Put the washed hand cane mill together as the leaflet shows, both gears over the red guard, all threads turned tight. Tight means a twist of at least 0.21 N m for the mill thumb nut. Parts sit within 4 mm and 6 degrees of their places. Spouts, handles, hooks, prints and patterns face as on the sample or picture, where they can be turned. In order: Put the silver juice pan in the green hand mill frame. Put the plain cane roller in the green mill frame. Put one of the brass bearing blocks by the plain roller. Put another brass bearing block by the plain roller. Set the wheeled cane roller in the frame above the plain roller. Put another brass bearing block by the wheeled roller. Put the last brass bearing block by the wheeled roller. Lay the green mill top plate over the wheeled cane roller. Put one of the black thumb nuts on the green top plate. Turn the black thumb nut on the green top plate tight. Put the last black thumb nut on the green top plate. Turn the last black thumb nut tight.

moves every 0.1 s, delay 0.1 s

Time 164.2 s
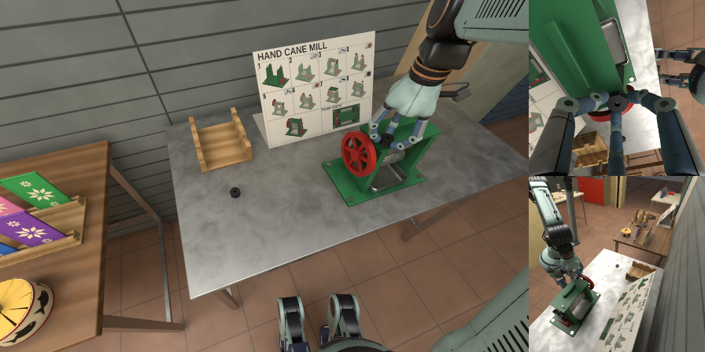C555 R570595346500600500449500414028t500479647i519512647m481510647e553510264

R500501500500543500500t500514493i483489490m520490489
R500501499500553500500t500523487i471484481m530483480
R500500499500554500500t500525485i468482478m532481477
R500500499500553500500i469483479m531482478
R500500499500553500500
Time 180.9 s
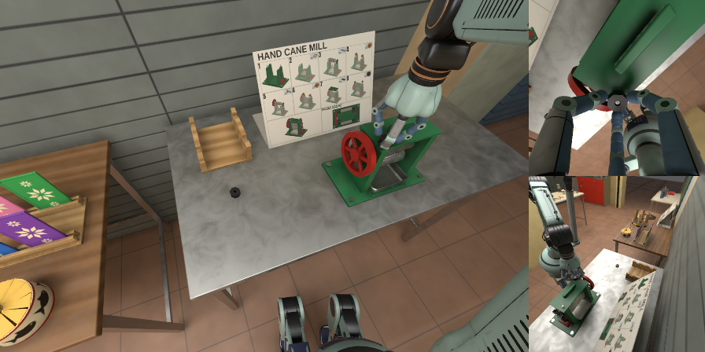C555 R570595347501600499567499425032t500475647i520513646m480512646e553510264

R500499499500446501500i501500500
R500500499499446501500
R500501500500446500500
R500500501500446500500t500499500i501500501m499501501
R500500500500446500500
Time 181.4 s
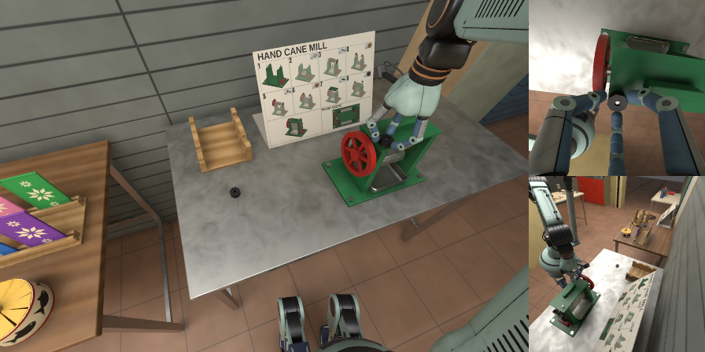C555 R570595346500600499599500517033t500475647i521513646m479512646e553510264

R500500500500446500500i501500500
R500500500500446500500
R500500500499446500500i501500500
R500500500499448500500
R500500500500447500500m499500500
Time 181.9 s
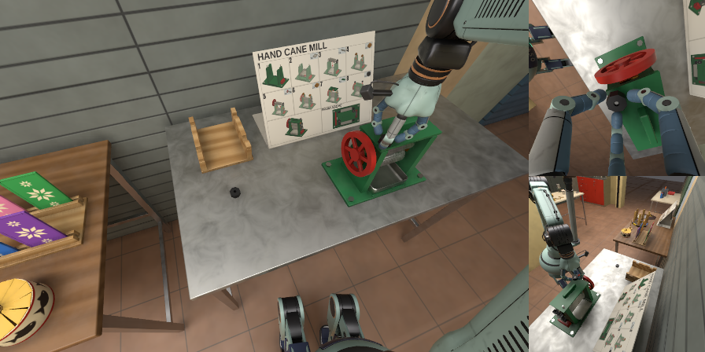C555 R570595346500600499537501593036t500474647i522513646m478513647e553510264

R500500500500447500500
R501500500500447500500
R500500500499445500500
R500500500499447500500
R500500500500446500500
